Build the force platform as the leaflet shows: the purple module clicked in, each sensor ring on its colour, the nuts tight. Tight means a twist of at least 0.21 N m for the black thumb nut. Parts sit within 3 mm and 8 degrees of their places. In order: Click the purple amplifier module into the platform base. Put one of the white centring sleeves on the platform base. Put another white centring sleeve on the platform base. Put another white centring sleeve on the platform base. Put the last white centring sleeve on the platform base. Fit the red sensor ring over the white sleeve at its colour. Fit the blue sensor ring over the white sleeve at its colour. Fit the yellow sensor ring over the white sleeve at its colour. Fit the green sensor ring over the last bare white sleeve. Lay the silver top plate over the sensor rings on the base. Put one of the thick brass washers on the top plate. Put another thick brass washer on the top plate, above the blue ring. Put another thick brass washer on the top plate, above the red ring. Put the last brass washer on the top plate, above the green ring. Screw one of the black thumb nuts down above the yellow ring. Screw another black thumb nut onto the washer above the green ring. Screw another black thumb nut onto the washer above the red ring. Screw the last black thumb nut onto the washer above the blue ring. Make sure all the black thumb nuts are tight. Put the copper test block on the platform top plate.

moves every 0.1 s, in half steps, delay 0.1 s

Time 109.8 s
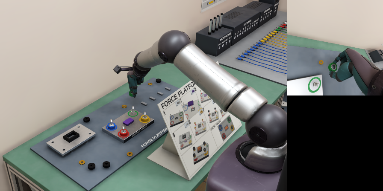C532 R489712599500600500471500596016t515524624i516566625m507544564r490542557l479540552e524613503

R504508409500460500500
R502508443498474500500
hold
hold
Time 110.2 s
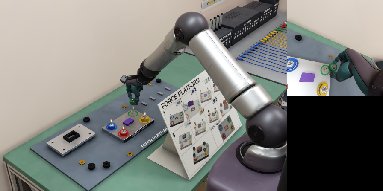C532 R490712584500600501449499586016t515524624i516566625m507545562r490542556l478541551e536599505

hold
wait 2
R502500500
R500506502
R500510502
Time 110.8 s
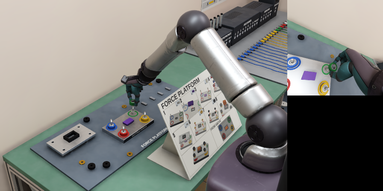C532 R490713582500600500447500585016t515524624i516566625m507545562r490542556l478541551e538598506

R500512502
R502512500
R502512500
R502512500t503519495r500501499l500501500
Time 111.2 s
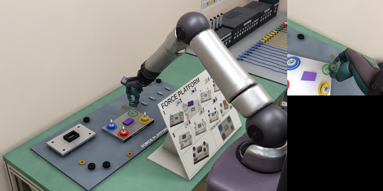C532 R490715583500600500447500585016t515524624i516566625m507545562r490542556l478541551e538600507

R502514500
R502514498
R502514498
R502512498
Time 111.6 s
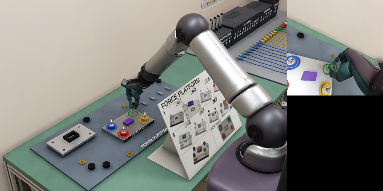C532 R490717583500600500447500585016t516524624i516566625m507545562r490543556l478542551e537602508

R502512498
R502512500
R502514500
R502514500
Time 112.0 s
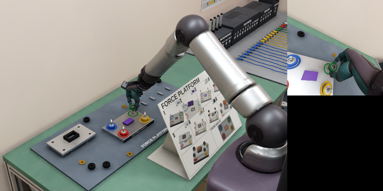C532 R490719583500600500447500585016t516524624i516566625m507545562r490543556l478542551e537603509

R502514498
R500512498
R500512498
R502512500
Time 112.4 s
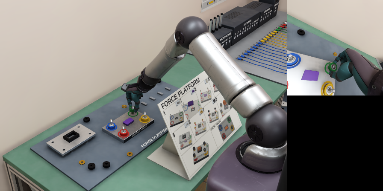C532 R490722583500600500447500585016t516524624i516566625m507545562r490543556l478542551e537605510

R502512500
R502512500
R502514498
R502512498
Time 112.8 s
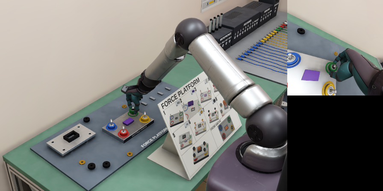C532 R490724583500600500447500585016t516524624i516566625m507545562r490543556l478542551e537606511

hold
hold
R502500500
hold
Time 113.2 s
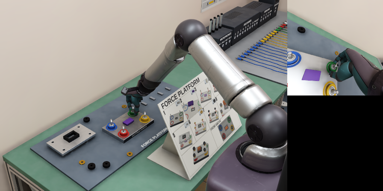C532 R490726583500600500447500585016t516524624i516566625m507545562r490543556l478542551e537607511

hold
Rt502514497i501488497
Rt501504499i500496499
Rt500499500i500501500
Rt500496500i501503500
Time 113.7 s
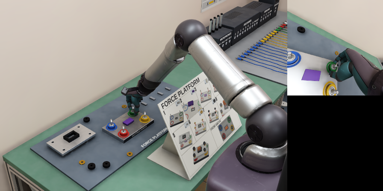C532 R490726583500600500447500585017t516524624i516566626m507545562r490543556l478542551e537607511

Rt500495500i501506500m500500501r500500501
Rt499493500i500509500m500499505r500499502l500500503
Rt499497500i499506500m500499506r500498506l501498505
Rm500500506r500499504l501497504
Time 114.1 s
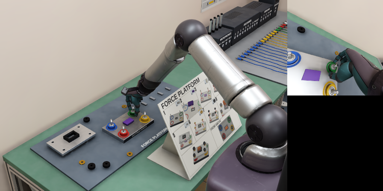C532 R490726583500600500447500585025t516519624i516573626m507544564r490542557l478542552e537607511

R502496498m499500506r500497504l501498504
R502482498t500501500m499500505r500498503l500500503
R502464498m500500504r500499503
R502440498m500500502l500500502
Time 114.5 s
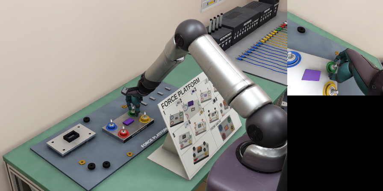C532 R490725583500600500447500585027t515517624i515576626m506544571r490540562l478539557e537607511

R502426498r500500502
R500428498r500500502
R502438500l501500501
R502460500r500501501
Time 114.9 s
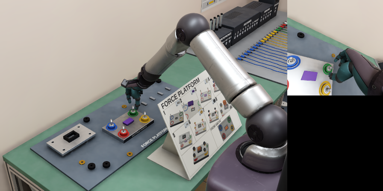C532 R490715583500600500447500585027t515518624i515576626m506543574r490539565l478539559e538600507

R502478500
hold
hold
hold
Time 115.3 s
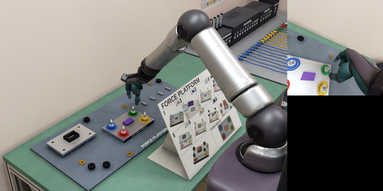C532 R490711583500600500447500585027t515518624i515576626m506543574r490540566l479539560e538598505

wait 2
Rt500496501i500505501m500500506
Rt500487501i502513501m499506525
Rt500477500i506524500m498531545
Rt500475498i506523498m498556543
Rt500482497i506515497m501556524
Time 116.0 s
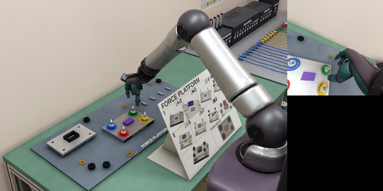C532 R490711583500600500447500585049t515506626i518590627m505550601r490540566l479539560e538598505

Rt500491498i504507498m502532505
Rm502514499
Rm501505500
hold
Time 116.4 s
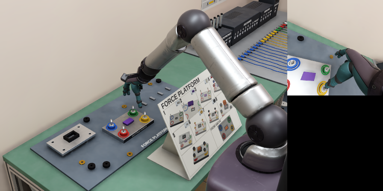C532 R490711583500600500447500585096t515488623i524605624m506603625r490540566l479539560e538598505

R493498491500498500500t500512501i500484501m500487500
R475498477500496500500m500488500
R446498457500492500500t500515501i500487500m500488500
R418498435502488500500t500512500i500489500m500488500
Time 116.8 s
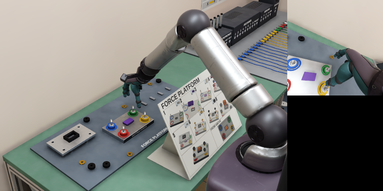C532 R489711582500600500447500585089t515494624i524596626m506599625r490540566l479539560e537597505

R396498417502484500500t500513500i500494500m500488500
R382498405502482500500t500505500i500495500m500489500
R375498400500482500500t500504500i500496500m500495500
R373500398500480500500i500498500m500499500e427522423
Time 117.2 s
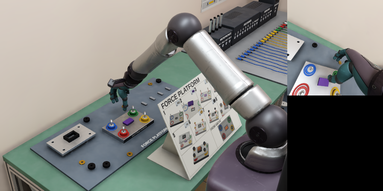C532 R476710573500600500441500581059t515510624i524584625m506584625r490540566l479539560e529598497

R373500396500480500500t500508500i499496500m500498500r500500498l500500498
R371498397500480500500t500502500i500499500r500501500l500499500
R373498398500480500500t500508499i500495499m500495499r500500499l500500499
R376500402500482500500t500498500i500501500m500501500r500500501l500500501
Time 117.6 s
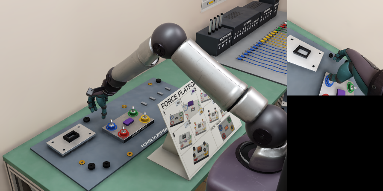C532 R453711555500600500432500573050t515515624i523580625m506580625r490540565l479539559e518601485

R391504412500484500500m500501500
R411512427500486500500
R441514450500490502500m500501500
R468510472500494502500
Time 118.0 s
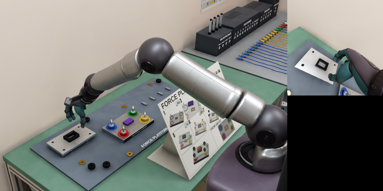C532 R435711540501600500425500567051t515514624i524580625m506580625r490540566l479539560e510608475

hold
hold
hold
hold
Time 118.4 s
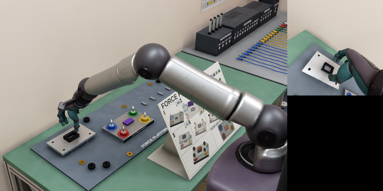C532 R431713537500600500424500565052t515513624i524580625m506580625r490540566l479539560e508610473

hold
R504516501
R504532501
R504550501
R502552502
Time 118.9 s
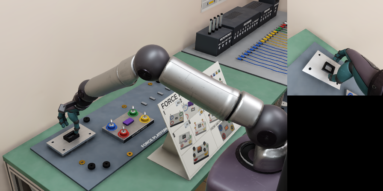C532 R431716537500600500424500565052t515513624i524580625m506581625r490540566l479539560e508611474

R502546502
R504534501
R502520502
hold
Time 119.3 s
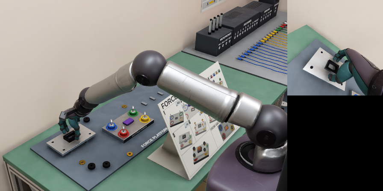C532 R431723537500600500424500565052t515513624i524580625m506581625r490540566l479539560e506616475

R502502500
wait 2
Rt500505500i500495500m500495500
hold
Rt500505500i500495500m500495500
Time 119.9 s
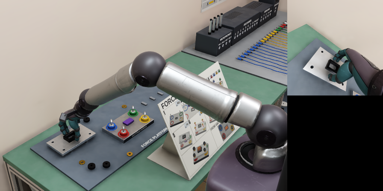C532 R431724537500600500424500565051t515514624i523580625m506580625r490540566l479539560e506617476

Rt500504500i500495500m500495500
Rt500504500i500495500m500495500
Rt500504500i500495500m500495500
Rt500504500i500495500m500495500
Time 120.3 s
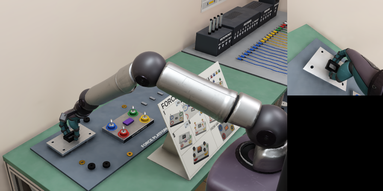C532 R431724537500600500424500565038t515520624i523573625m506573625r490540566l479539560e506617476

Rt500504500i500499500m500501500
Rt500501500i500499500m500499500
Rt501516496i499492498m500492497r500500499l500500499
Rt503530489i498483495m499484494r500500497l501500497
Rt504540483i498478493m499479492
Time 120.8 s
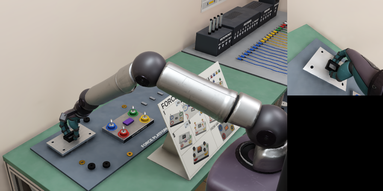C532 R431724537500600500424500565031t515524624i524570625m506571625r490540565l478539559e506617476

Rm499480492r500500497
Ri497478493m500479492r500500497l501500498
Ri497478493l501500498
Rt504539483r500500497l500500498
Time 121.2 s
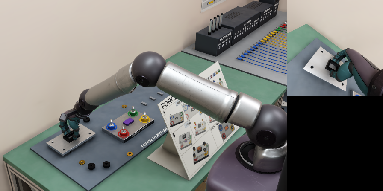C532 R431724537500600500424500565030t515525624i523570625m507570625r490540562l479539556e506617476

R504494499r500500497l500500498
R504486499
R502476500r500501498l500501498
R502466500
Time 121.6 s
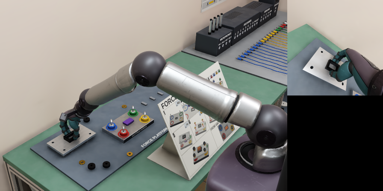C532 R431724537500600500424500565030t515525624i524569625m507570625r490540559l479539554e506617475

R502452502
R502438502r499501499l500501499
R515428508
R539424519
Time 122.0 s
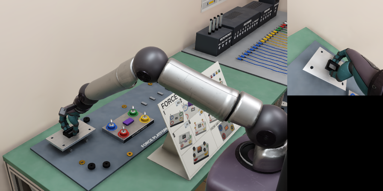C532 R431717537500600500424500565030t515525624i524569625m507570625r490541557l478541552e507613475

R569438533t505539483r500501499l500501499
R595456547
R610476553
R619488558
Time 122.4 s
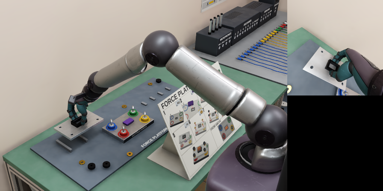C532 R441708542500600501424500565030t516525624i524569625m507570625r490542556l478542551e513603478

R621492558
R623494558
R621494558
R621496558
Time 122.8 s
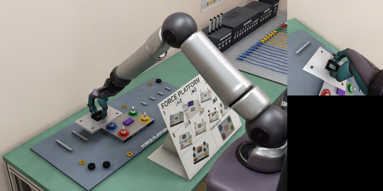C532 R457708551500600501424500565030t516525624i524569625m507569625r490542556l478542551e526595490

R617496557
R608496552498498500500
R593500544
R575508534
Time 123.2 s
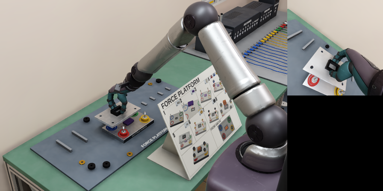C532 R477708561500600500424500564030t516525624i524569625m507569625r490542556l478542551e542591503

R552508523
R532506512
hold
hold
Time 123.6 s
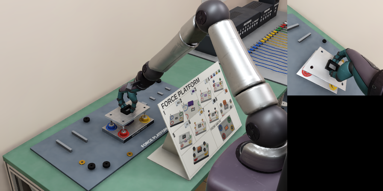C532 R486710565500600500423500564030t516525624i524569625m507569625r490542556l478542551e551591509

hold
hold
R502498500500502500500
R500502500
R500508500500504500500
